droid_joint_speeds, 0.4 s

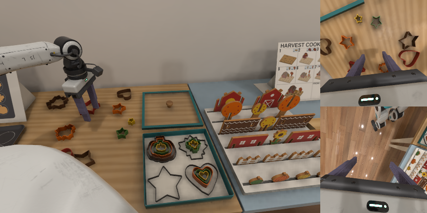R joints 155 78 -118 118 -61 115 -102, 303 -370 323, 0 0 -100, 56 83 0, 128. L joints 74 99 -80 97 -88 84 -58, 323 578 94, -1 0 -100, -83 -55 0, 67. Torso joints 398. Base. Head 40 40. Camera 138 55 527, 58 49 -65, 65 -76 0

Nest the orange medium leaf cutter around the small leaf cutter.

[-0.02, -0.02, -0.01, -0.02, -0.01, -0.01, -0.01, 0.00, -0.09, 0.49, -0.11, -0.02, 0.16, -0.18, -0.06, 0.30, 0.000, 0.000, 0.000, 0.000, 0.00, 0.00]
